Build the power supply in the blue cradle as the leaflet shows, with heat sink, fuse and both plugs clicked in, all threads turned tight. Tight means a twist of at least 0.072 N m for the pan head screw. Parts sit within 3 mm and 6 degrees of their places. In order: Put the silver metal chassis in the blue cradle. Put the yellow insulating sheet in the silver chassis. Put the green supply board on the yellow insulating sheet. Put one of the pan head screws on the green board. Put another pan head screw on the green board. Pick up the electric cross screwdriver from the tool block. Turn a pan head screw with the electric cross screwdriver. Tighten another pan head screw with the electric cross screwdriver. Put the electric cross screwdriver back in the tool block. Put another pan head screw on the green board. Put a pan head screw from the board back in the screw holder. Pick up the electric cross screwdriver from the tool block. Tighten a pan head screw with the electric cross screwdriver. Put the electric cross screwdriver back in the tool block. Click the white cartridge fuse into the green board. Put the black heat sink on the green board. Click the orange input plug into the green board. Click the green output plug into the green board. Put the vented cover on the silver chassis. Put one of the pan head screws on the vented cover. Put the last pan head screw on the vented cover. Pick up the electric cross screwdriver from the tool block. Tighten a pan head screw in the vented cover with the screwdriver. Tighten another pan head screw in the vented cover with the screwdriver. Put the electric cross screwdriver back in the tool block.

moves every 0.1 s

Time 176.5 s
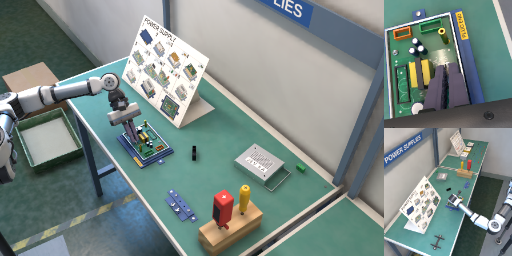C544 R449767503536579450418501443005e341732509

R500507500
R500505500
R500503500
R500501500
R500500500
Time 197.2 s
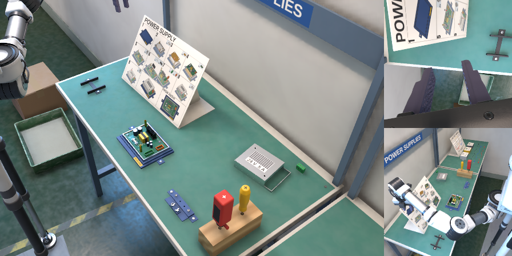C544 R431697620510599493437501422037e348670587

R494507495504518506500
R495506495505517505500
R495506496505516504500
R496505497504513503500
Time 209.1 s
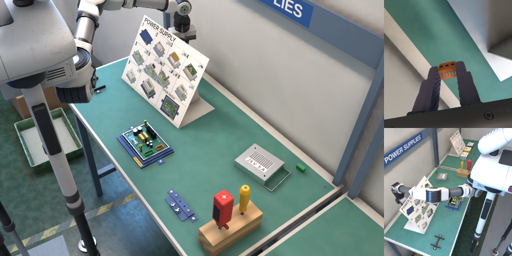C544 R491750619501600501404501471022e411669582

R499476500500486500500e496495499
R500472500500490500500e495497499
R500470500500493500500e495500500
R500471500499493500500e497500500
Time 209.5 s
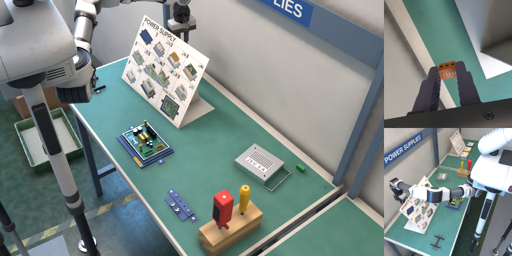C544 R491738619501600501410501456022e409668582

R499470500500493500500e497499500
R498470499500494500500e496500500
R495468496500495501500e494495498
R493467494500495501500e492493497
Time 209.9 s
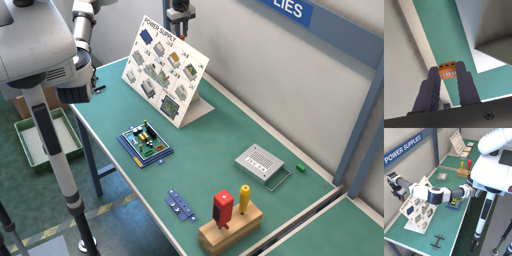C544 R490726619501600500415501448022e407667581

R491464493500496500500e491494498
R490464494e491493497
R490463494499499500500
R491462494
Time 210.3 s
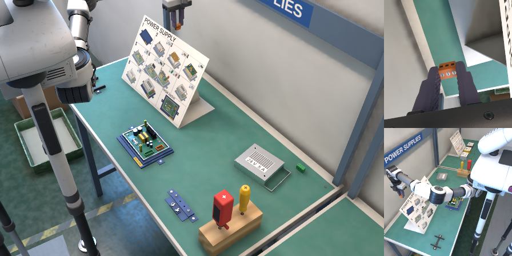C544 R486711616501600500417501444022e403663580

R492465494
R493471495
R496483497
hold
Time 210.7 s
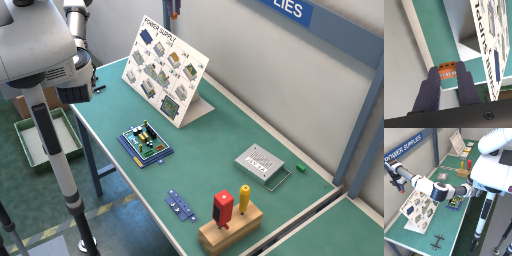C544 R483699614501600500417501444022e402658577

hold
R500500500
hold
B499498500
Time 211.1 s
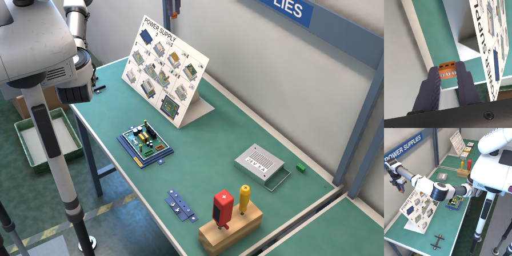C544 R483699614500600500417500444022e402658577

B497494500
B495489500
B494484500
B493479500
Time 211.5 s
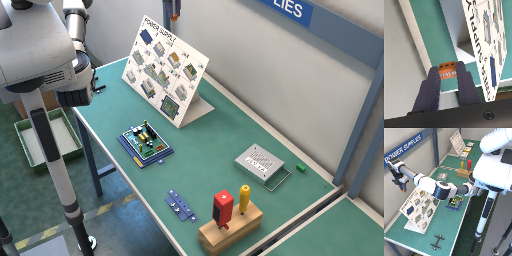C544 R484699609501600500417500444022e402658573

B491475500
B490472500
B488468500
B487465500
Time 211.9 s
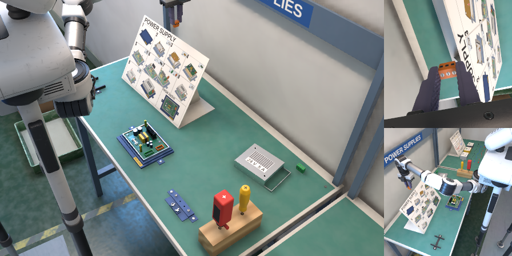C544 R486699596501600500417500444022e404658561

B486462500
B485459500
B484457500
B484456500
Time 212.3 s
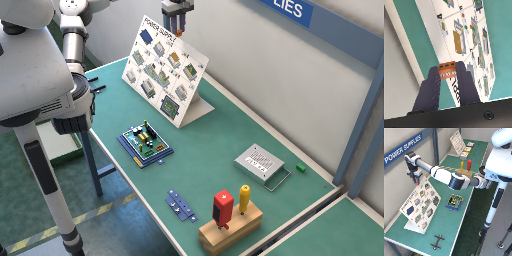C544 R489699578500600500417500444022e407658544

B484455500
B483454500
B483454500
B483454500
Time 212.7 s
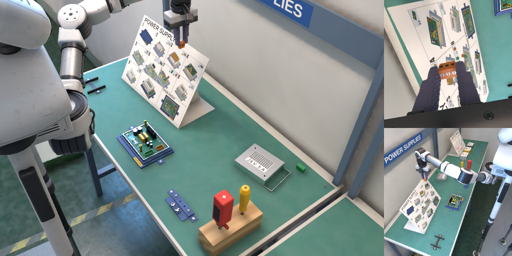C544 R492699558500600500417500444022e410658524

B484455500
B484457501
B485459500
B486461500
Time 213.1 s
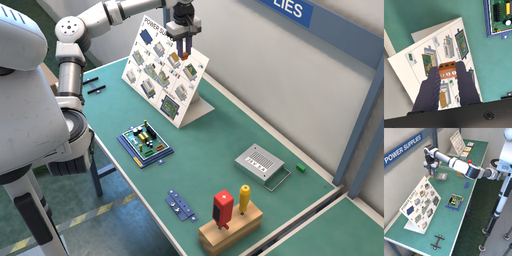C544 R495699540501600500417500444022e413658505

B487463500
B488467500
B489470500
B490474500
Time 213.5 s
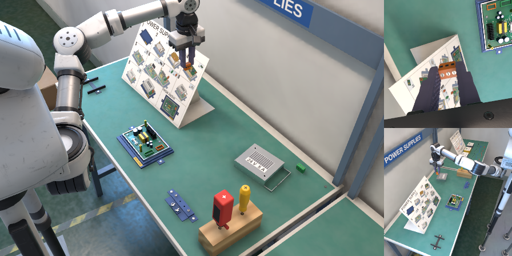C544 R497699525500600500417500444022e416658490

B492478500
B494483500
B495488500
B497492500
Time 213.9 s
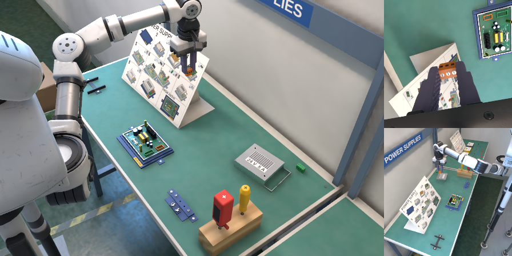C544 R498699518500600500417500444022e417658482

hold
hold
hold
hold
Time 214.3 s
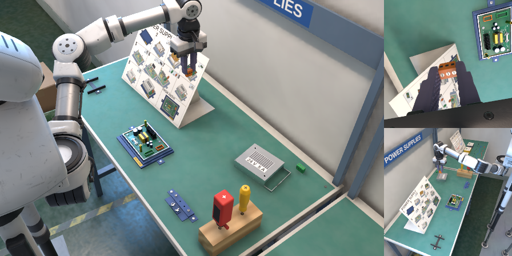C544 R498699518500600500417500444022e417658481

hold
hold
hold
hold
R493509494
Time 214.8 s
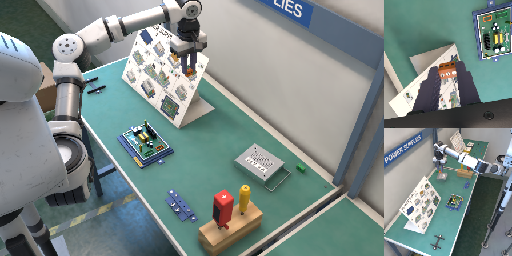C544 R498699518500600500417500444022e417658481

R486520488e478513504
R480533484e469524507
R478542483
R477547481499499500500
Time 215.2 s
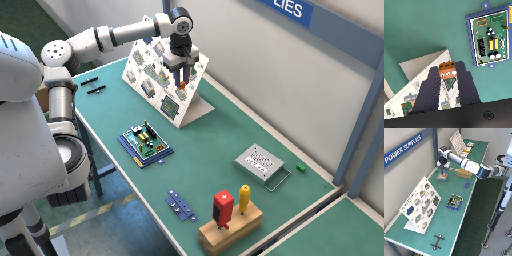C544 R491711512501600501417501444022e406665483

R477548481
R477548481
R477547481
R477547481
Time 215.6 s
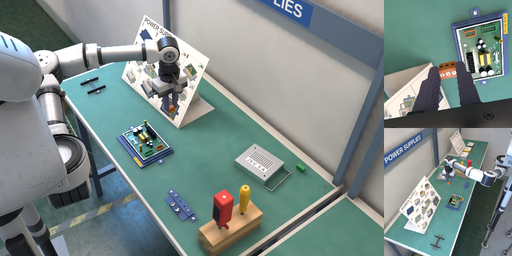C544 R482731504501600500418501443022e394673482

R477547482
R479549484
R482549486
R489544490
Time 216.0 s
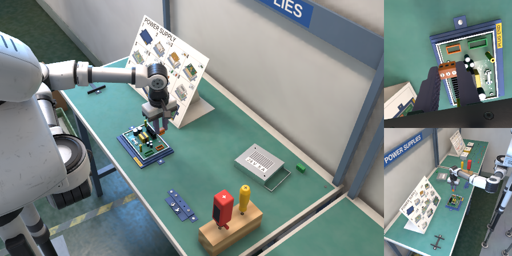C544 R473751498501600500418501443022e385682481

R494534495
R498519498
hold
R500500500
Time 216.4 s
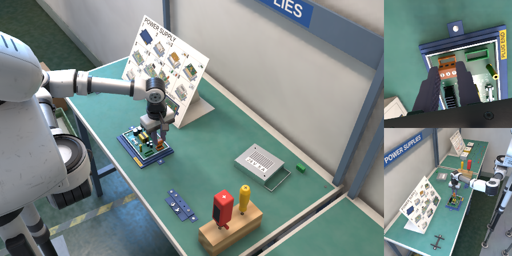C544 R472760496501600500418500443022e383686481

hold
R500500501
R500502501
R500504501
R500506502
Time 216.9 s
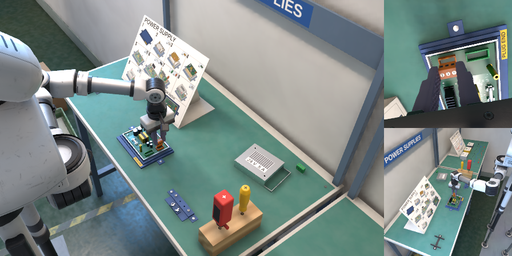C544 R472761497501600500418500443022e384686481

R500506502
R500506501
R501505500
R501506500
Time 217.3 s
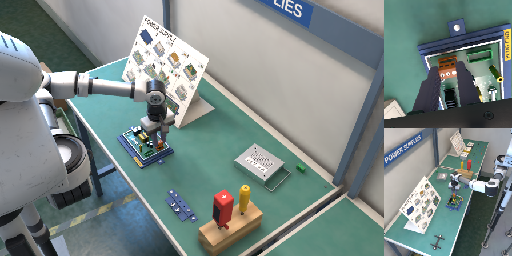C544 R472763497501600500418500443022e384688481

R500506500
R500507500
R500510500500500500500
R500512500
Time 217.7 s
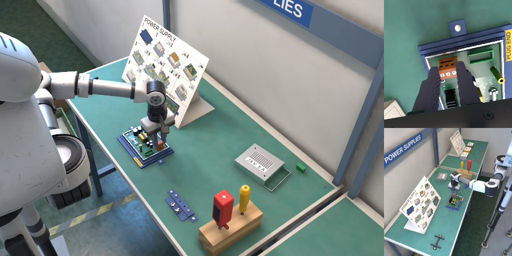C544 R472764497501600500418501443022e384688481

R500514500
R500517500
R500518500
R500500501
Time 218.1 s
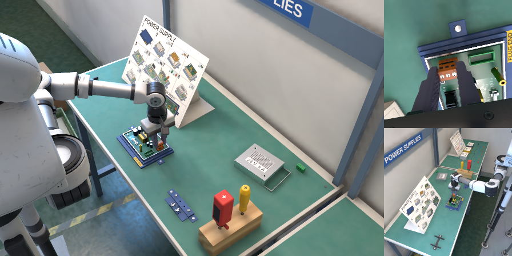C544 R472765497501600501418501443023e384688482

hold
hold
hold
hold
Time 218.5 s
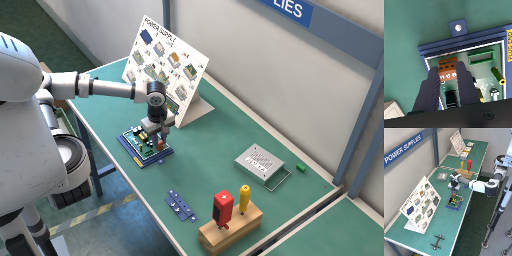C544 R472764497501600500418501443022e384688481

hold
R499499499501500500500
R499498500502500501500
R499498501504500503500
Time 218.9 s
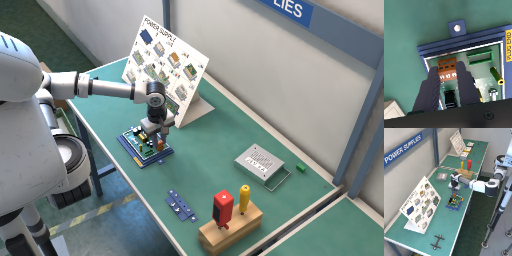C544 R472764497500600502418501443022e384687481

R499500502506500505500
R499502501506500504500
R500504501504500502500
R500505500
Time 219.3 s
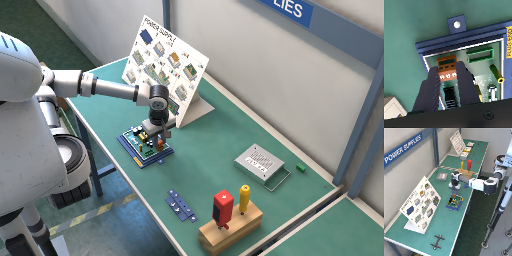C544 R472765498495600509418501443022e387685482

R500506500
R500508500
R500511500
R500513500
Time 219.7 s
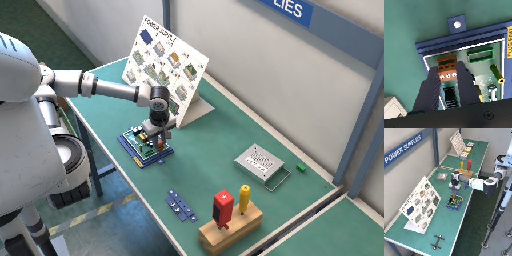C544 R472765498495599510418501443022e388685483

R500515500
R500518500
R500520500
R500500501499500500500
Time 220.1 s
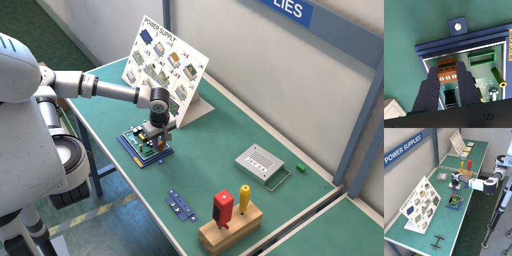C544 R472767497495599510417502444023e388686483

hold
hold
hold
hold
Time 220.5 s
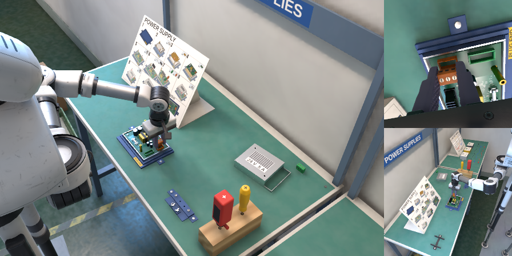C544 R472765498495599509418501443022e387685483

hold
R499500500499500500500
R499499500498500499500
R500498499495500497500
R501498497490500493500
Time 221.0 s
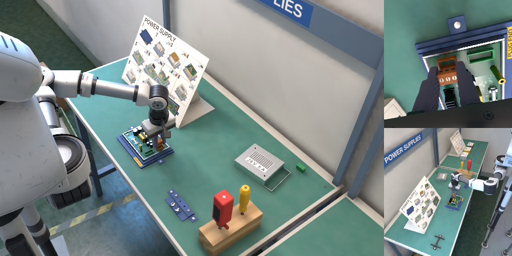C544 R472765498497600506418501443022e386685482

R502500496487500491500
R502501498489500492500
R501503499493500495500
R500504500
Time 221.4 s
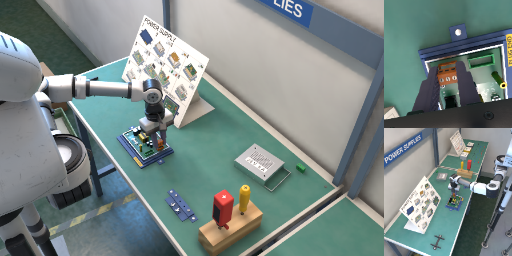C544 R472765497507599491418501443022e381691480

R500505499
R500506500
R500506500
R500506500
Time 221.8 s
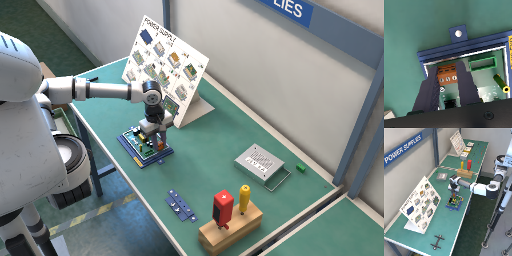C544 R472767496508599491418501443022e381693480

R500507500
R500509500
R500511500
R500513500
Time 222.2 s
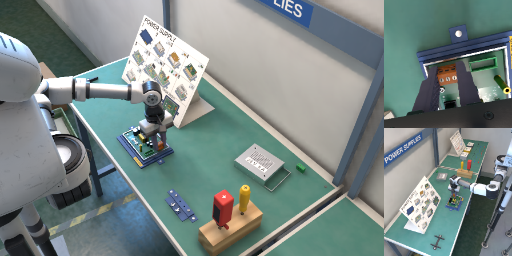C544 R472768496508599491418501443022e382693481

R500515500
R500518500
R501502501
R500501500
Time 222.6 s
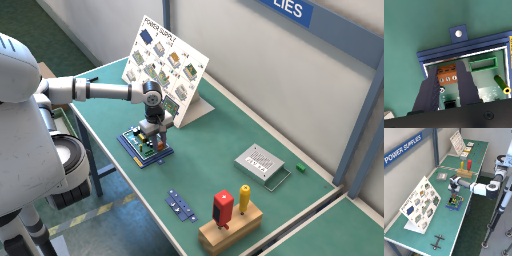C544 R472768496507599491418501443022e382693481

hold
R500502500
hold
hold
R500500500
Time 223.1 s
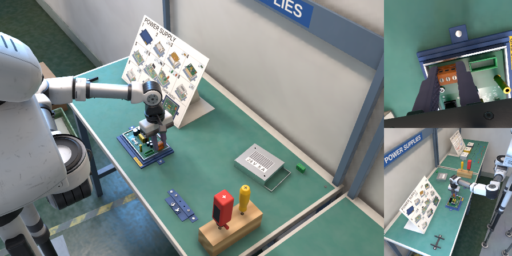C544 R472767496508599491418501443022e381693481

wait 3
R500501500500500500510
R500501500500500500507
hold
hold
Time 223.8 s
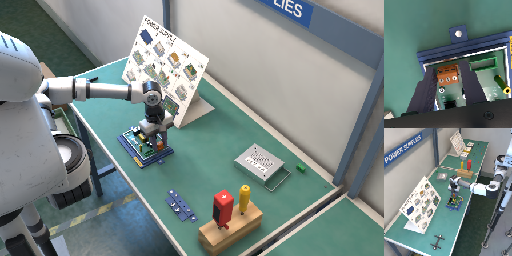C544 R472768496508599491418501443029e381693480

hold
R500497501
R499495501500500500471
R498495501
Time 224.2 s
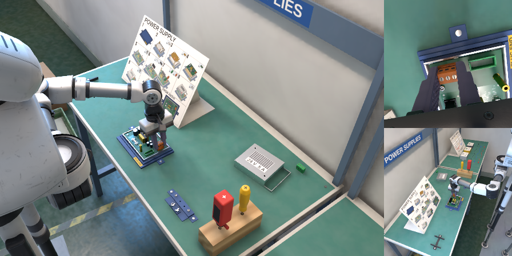C544 R472766497508599491418501443022e381692480

hold
hold
hold
R500501500
R500503500
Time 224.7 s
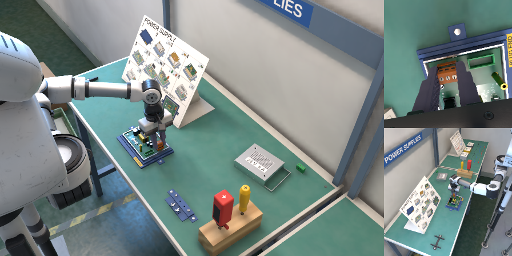C544 R472766497508599491418501443022e381692480

R500505500
R500505500
R499507501
R499508501
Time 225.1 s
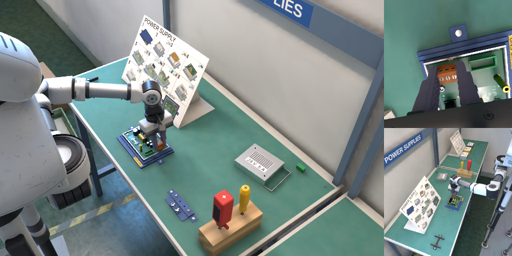C544 R472767497508599490418501443022e381693480

R499510501
R499511501
R499512501
R499513501
hold
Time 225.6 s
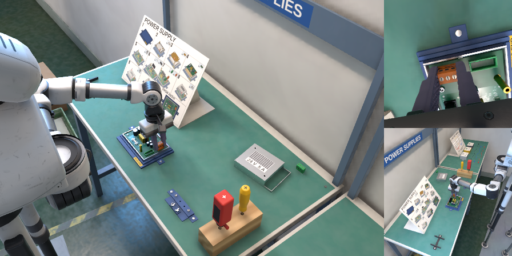C544 R472768497508599491418501443022e381693481

R500501501
hold
hold
hold
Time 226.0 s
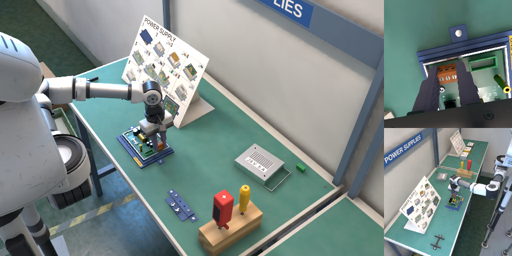C544 R472767497508599490418501443022e381693481

hold
hold
R500500500
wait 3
R500500500500500500510
R500500500500500500507
hold
hold
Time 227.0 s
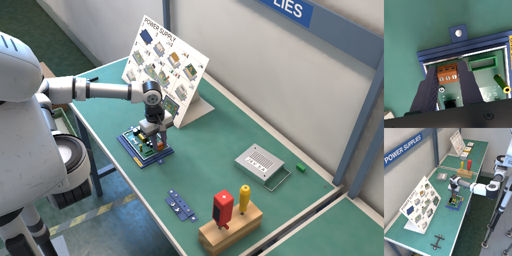C544 R472767497508599490418501443032e381693480

hold
hold
hold
R499498501
R499497501
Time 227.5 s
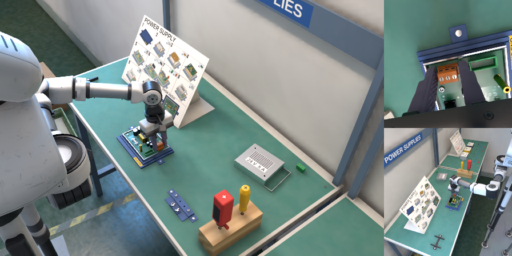C544 R472767497508599490418501443029e381692480

hold
hold
hold
R499500500500500500471
hold
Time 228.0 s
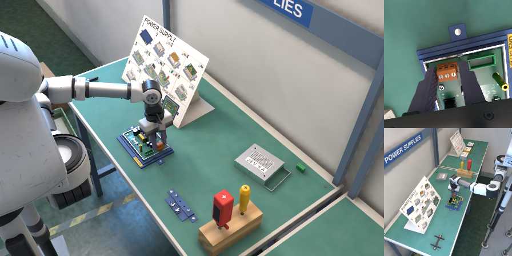C544 R472767497508599491418501443029e381692480

R500500500
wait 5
R500501500
R500503500
R500505500
R500507500
